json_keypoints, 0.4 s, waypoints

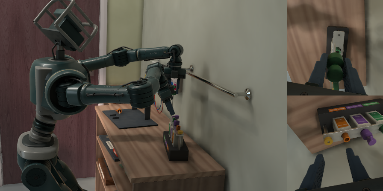R 508 -146 245, 43 8 -90, 8 99 12, 40. L 593 51 284, 0 1 -100, 93 -37 0, 28. Base. Camera -46 -1569 689, 28 93 -24, 96 -27 5
{"right": {"points": [456.6, -155.4, 353.4, 505.8, -175.6, 241.7, 510.4, -116.4, 249.1]}, "left": {"points": [592.3, 49.7, 404.4, 614.9, 42.5, 284.4, 570.8, 60.1, 284.4]}, "base": [0.0, 0.0, 0.000]}

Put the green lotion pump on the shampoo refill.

{"right": {"points": [456.9, -155.6, 353.5, 506.0, -175.8, 241.8, 510.6, -116.5, 249.2]}, "left": {"points": [597.6, 16.0, 401.4, 618.7, 12.4, 281.4, 577.2, 21.9, 281.4]}, "base": [-0.1, 0.1, 0.000]}
